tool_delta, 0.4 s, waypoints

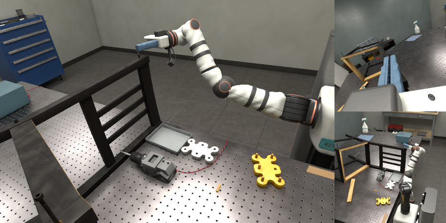R -127 259 812, -82 -3 -58, -57 15 80, 3. Camera 627, -5 56 82, 100 10 0

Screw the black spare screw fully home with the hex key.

R498500503493488499497
